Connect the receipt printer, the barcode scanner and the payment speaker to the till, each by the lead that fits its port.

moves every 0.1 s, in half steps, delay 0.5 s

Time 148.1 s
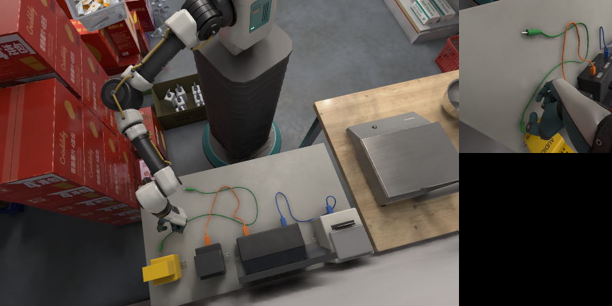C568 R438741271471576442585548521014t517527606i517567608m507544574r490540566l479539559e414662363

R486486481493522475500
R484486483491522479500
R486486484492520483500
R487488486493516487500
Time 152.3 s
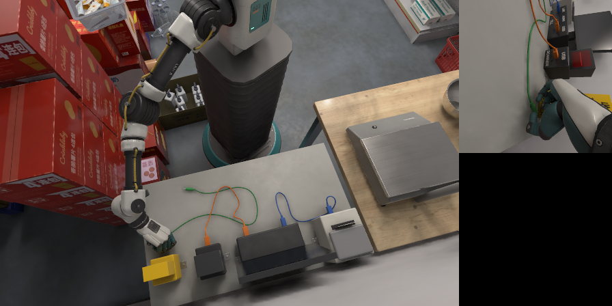C568 R430748255489580440598499481014t517527606i517567608m507544574r490540566l479539559e426674357

hold
Ri501496500
Rt501502500i501496500
Ri501496501
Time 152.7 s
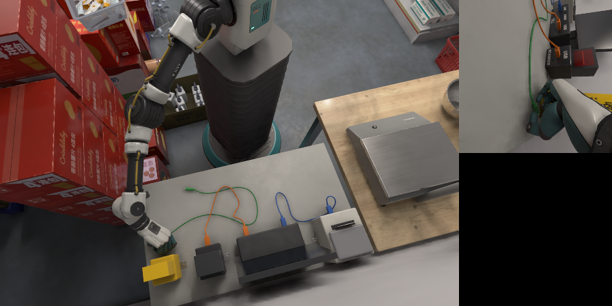C568 R429748255489579440598500481013t517527606i517567607m507544574r490540566l479539559e428675356

Rt500502500i500496501
Rt500503501i500496501
Rt500503500i500495500
Rt500503500
Rt500499500i500499500
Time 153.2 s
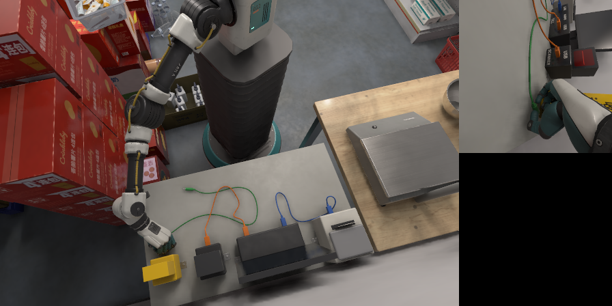C568 R430748254489579440598500481006t517531606i518562607m507544574r490540566l479539559e428675356

Rt501501499i501498499m500500499r500500499l500500499
Rt501504497i501496497m500500497r500500497l500500497
R501496506t501505497i501495497
R500486508t501505498i501494498m500500497r500500497l501501497
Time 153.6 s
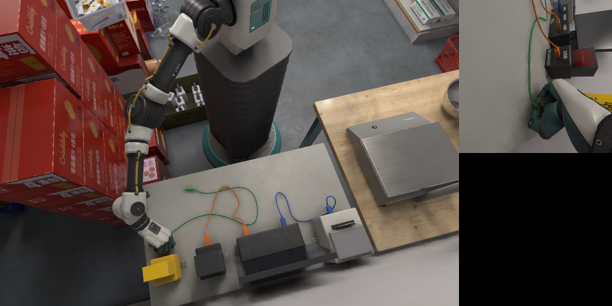C568 R430748255489579440598499481002t517534607i518558608m507544574r490540566l479539559e428675356

R500474510m500500497r500500497
R503458512t500503499i500496499m500500497r500500497l501501498
R505452515t500502499i500498499m500500497r500500497l500500498
R505454515m500500497r500501498l500500498
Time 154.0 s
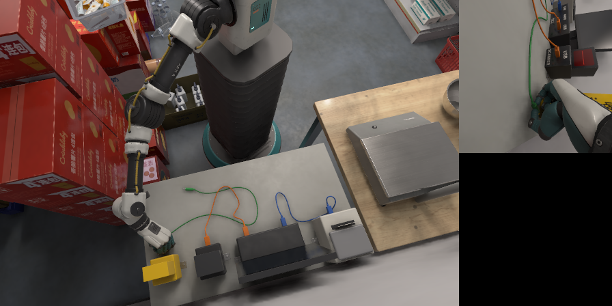C568 R430748254489579440598500481001t517534606i519557607m507544572r490540564l479539557e427675357

R505460513
R504474509m499500500
hold
R503496503
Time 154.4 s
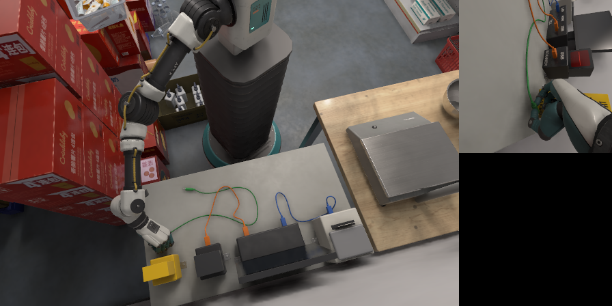C568 R429743256488579440598500481001t518534606i519557608m507544568r490540561l479540555e420668360

hold
R503494503502498502500t500503498i500497498m501500501l500500501
R502492510504492511500t501505498i501495498m501500499r500501499l500501500
R501490514507486523500m500501498r500501498l500501499
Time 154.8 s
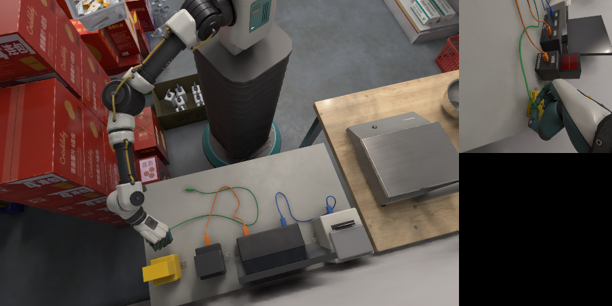C568 R430738258488579440598500481001t518534606i519557608m506544566r490541559l479540553e415662361

R501486516509482531500t500506498i501494497l500501498
R503486516509482533500m500501498r499501498
R504488518508482535500
R504490518508484535500
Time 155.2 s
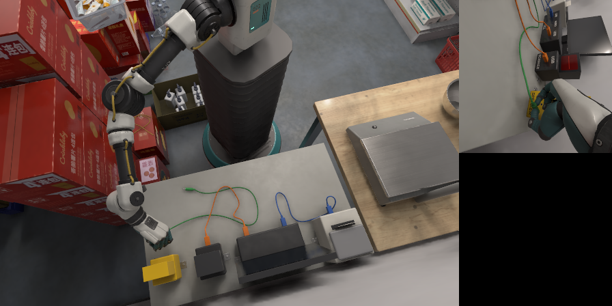C568 R430737258488580441598501482001t517534606i518557608m506544567r490541559l479540553e416662361

R503488516505486534500
R505488515503486534500
R505488515504486536500
R505488515502488536500
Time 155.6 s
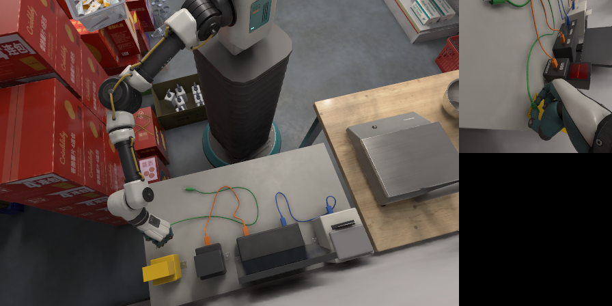C568 R430736261477579444596526497002t517534606i518557608m506545564r490542557l478542551e414658360

R505486515500488537500
R506486517498488537500
R506488517495488536500
R504490518493488536500
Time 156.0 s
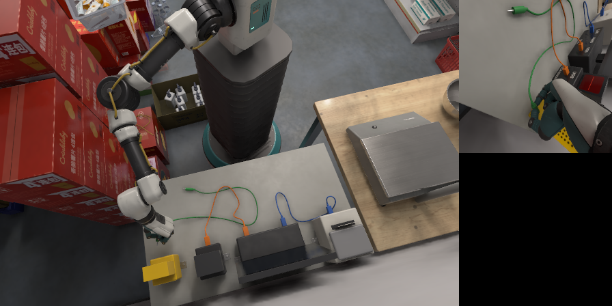C568 R430734264463574443587549508002t517534606i518557608m507545563r490543556l478542551e414658361

R503490516491488537500
R504492511489488535500
R508498498487488534500
R509508486486488530500
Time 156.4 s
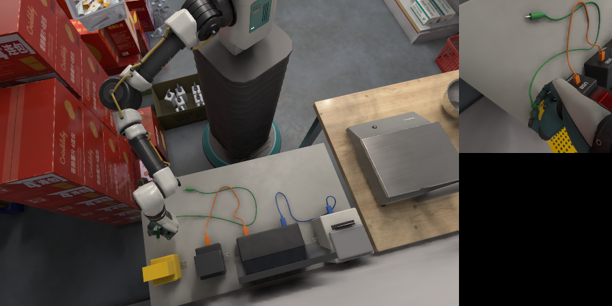C568 R430732266451562439570570513002t517534606i518557608m507545563r490543556l478542551e414661362

R510518471490492521500t501507496i502493496m500500499r500501499
R508520461494496511500t501509496i502491496
R511520463t501510495i502490494
R508516472t501511495i501489494
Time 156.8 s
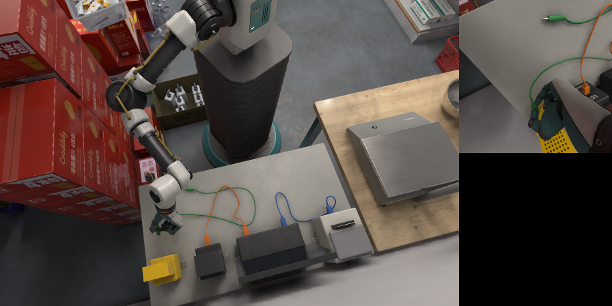C568 R430730267443543430550586513002t517534607i518557608m507545563r490543556l478542551e416672366

R506510480t501510495i501491494
R505506487t501506497i501494496l500500499
R507504492
R507502494
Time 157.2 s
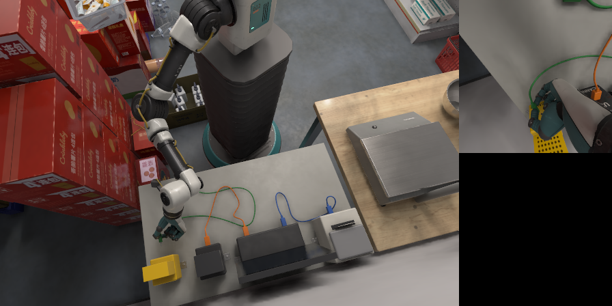C568 R432734260442535426541591511001t517534606i520556608m507545563r490543556l478542551e430688366

hold
hold
hold
hold
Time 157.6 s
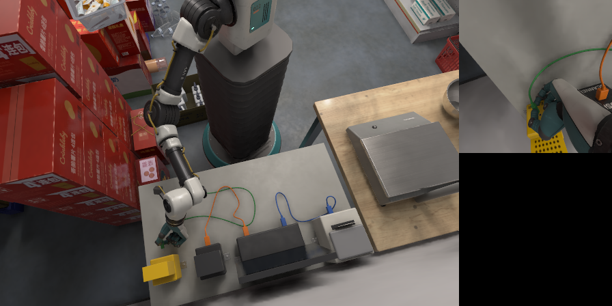C568 R433737256442534426541591510002t517534607i519557608m507545563r490543556l478542551e437691364

hold
R500496502
R498496500
hold
R500496502
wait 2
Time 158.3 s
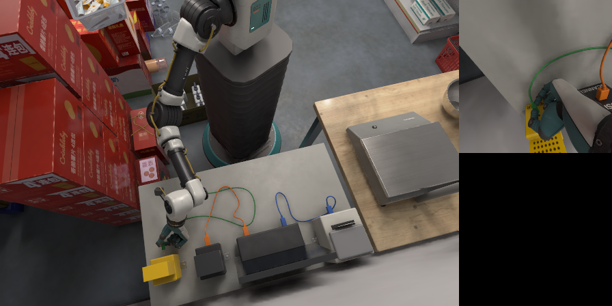C568 R434737256442534426541591510002t518534607i519557608m507545563r490543556l478542550e438692363

R503500497
R505502495500500498500
R505500495
R503498497
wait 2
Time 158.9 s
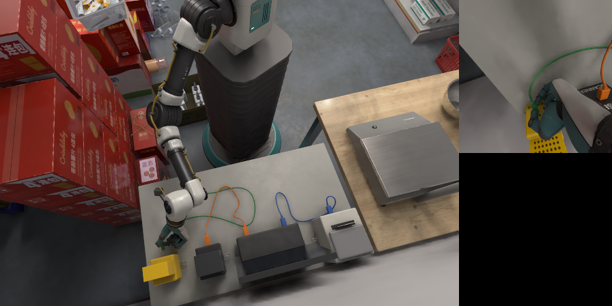C568 R433737256442534426541591510002t518534607i519557608m507545563r490543556l478542550e438692363

hold
R500496502498500500500
R500496500
R502496498
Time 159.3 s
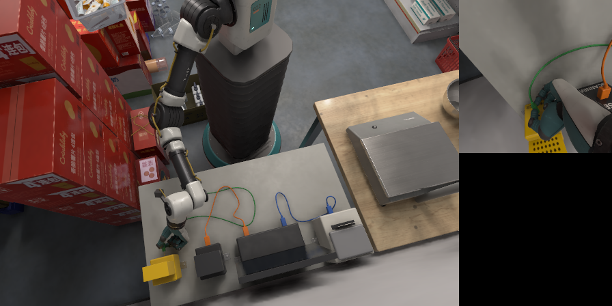C568 R434738254442535426541590510002t518534607i519557608m507545563r490543556l478542550e440692362

R503496495
R505494495
R505494493
R505496493
R504494491i501493496
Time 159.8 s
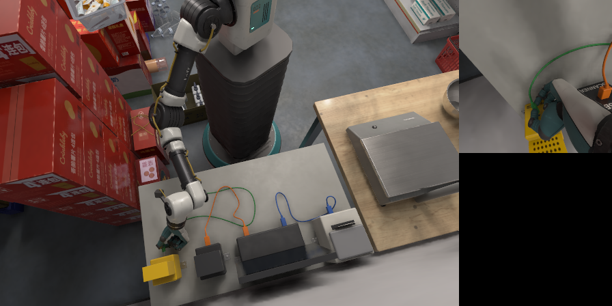C568 R434738254442534426541591509002t518534607i519557608m507545563r490543556l478542550e440692362

Rt500508497i501492496
Rt500509496i501491495
Rt500511495i502490494
Rt500512494i502489493
